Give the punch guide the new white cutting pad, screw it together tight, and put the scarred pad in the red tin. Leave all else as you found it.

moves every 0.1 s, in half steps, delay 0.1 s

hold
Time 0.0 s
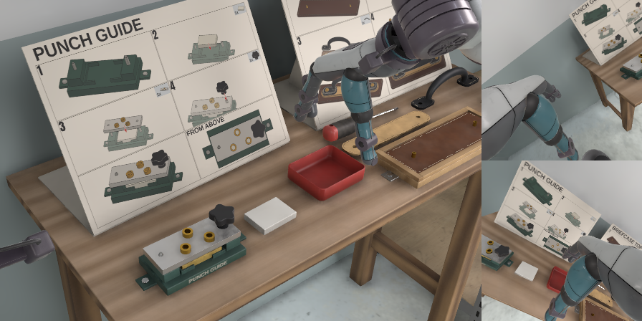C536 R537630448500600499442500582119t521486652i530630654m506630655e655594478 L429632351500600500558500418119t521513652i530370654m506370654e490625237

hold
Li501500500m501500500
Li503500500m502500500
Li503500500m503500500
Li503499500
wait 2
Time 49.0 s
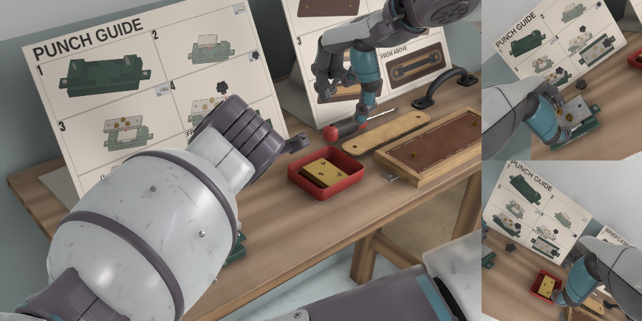C536 R542626462500600500440500580035t521520653i522596655m509554593e666589478 L485655420498600499561500421048t522475653i534407655m509407655e452605295

L500512500
L500514500
L500514500
hold
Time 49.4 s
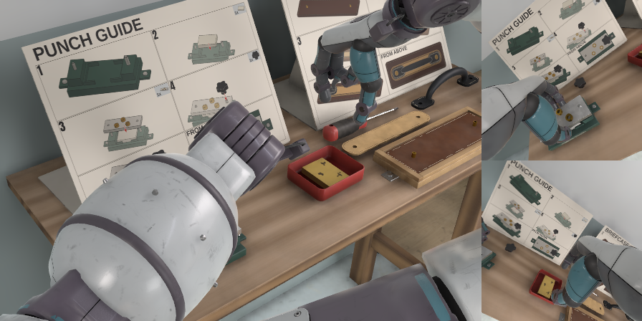C536 R542626462500600500440500580035t521520653i522596655m509554593e666589478 L485658420498600498561500421048t522475653i534407655m509407655e452605295

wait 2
L500502500t502477495i499512498m499510497
L500498500t501492499i500504499m500504499
L500482500500498500500t500501500i500499500m500499500
L501464506500494500500
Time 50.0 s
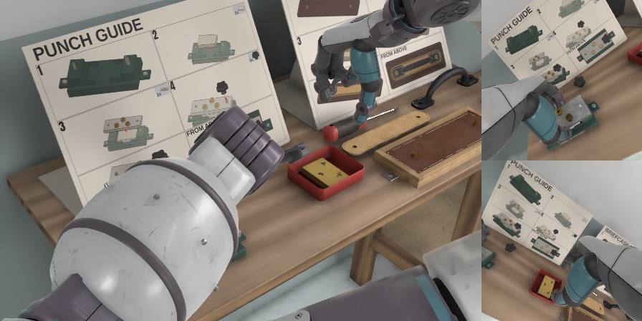C536 R542626462500600500440500580035t521520653i522596655m509554593e666589478 L485659420498600498561500421049t522476653i534407655m508407655e452606295

L505458535502490499500i500499500m500499500
L511466566502488499500t500500499i500499500m500499500e507516581
L516484590500486500500t500504500i500497500m500497500e514524606
L515496599500486500500t500507500i500494500m500494500e521528611
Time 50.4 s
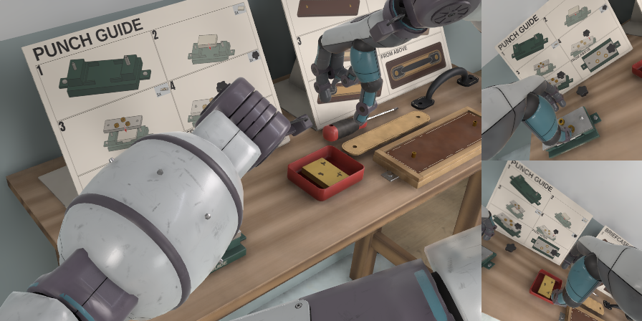C536 R542626461500600500440500580035t521520653i522596655m509554593e666589478 L486652426499600500566500425051t522477653i534406655m509405655e452607303

L516506596500486500500i500496500m500495500e527530604
L513508584502488499500t500503500m500498500e529526590
L509518557502490499500e523520558
L505526529503494501500
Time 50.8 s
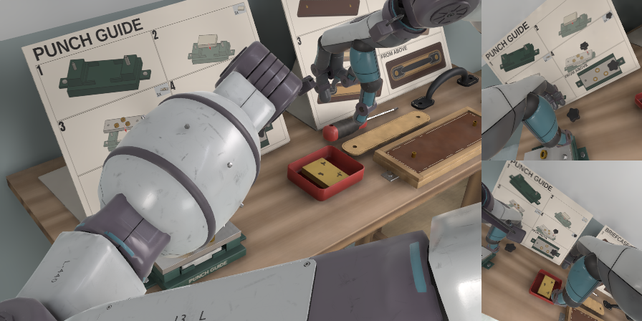C536 R542626462500600500440500580035t521520653i522596655m509554593e666589478 L489652446500600499573499432062t521483653i534401655m509400655e458613325

L501520511
hold
R500500500
hold
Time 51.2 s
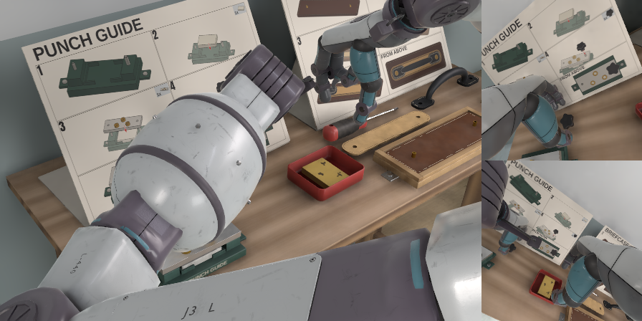C536 R541626462500600500440500580035t521520653i522596655m509554593e666589478 L489656450500600500575500434062t521483653i534401655m509400655e460615329

L500504500t500497500i499502500m500502500
L500518500500502500500t500494500i499505500m500506500
L499532498500504500500
L499534498500504500500t500496500i500505500m500506500
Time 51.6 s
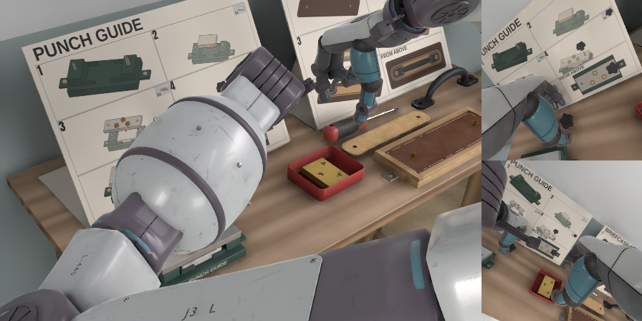C536 R542626462500600500440500580035t521520653i522596655m509554593e666589478 L489657450500600500574500433058t521481653i534403655m509403655e460615328

L500528500500504500500t500496500i500505500m500506500
L500516500i500505500m500506500
Lt500496500i500506500m500506500
Lt500496500i500506500m500506500
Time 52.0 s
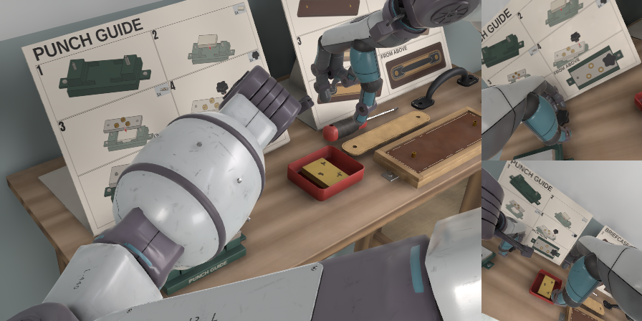C536 R542626462500600500440500580035t521520653i522596655m509554593e666589478 L489663450500600500573500431046t522476653i533409655m509410655e461617327

Lt500496500i500506500m500506500
Lt500496500i500506500m500506500
Lt500496500i500506500m500506500
Lt500495500i500506500m500506500
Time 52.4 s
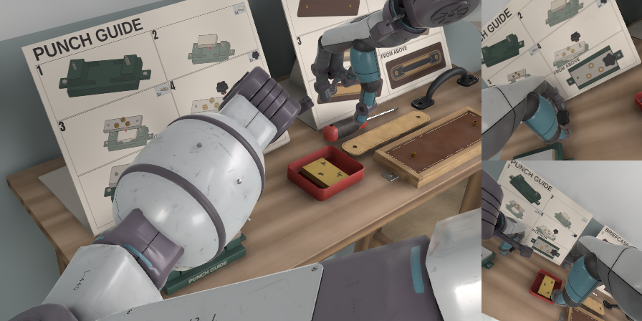C536 R542626462500600500440500580035t521520653i522596655m509554593e666589478 L489663450500600500573500431034t522471653i533417655m509418655e461617327

Lt499500500i500506500m500501500
Lt500496499i500502499m500502499
Lt501489497i499504498m500505497
Lt502482496i499506498m500507497
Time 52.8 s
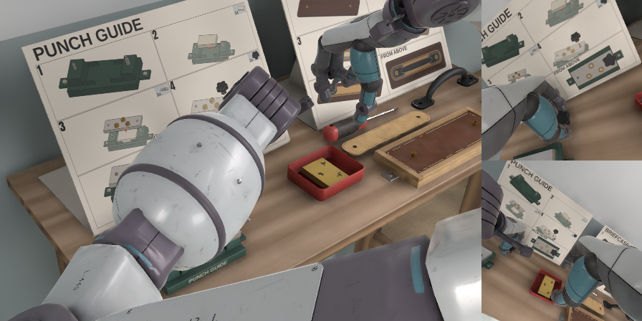C536 R542626462500600500440500580035t521520653i522596655m509554593e666589478 L489663450500600500573500431030t521471654i534421655m509421655e461617327

L500498500t501487497i499505498m500506497
L500492500t501487498i499507499
L500482500i499507498
L500466500500508500500t501487497m500507498
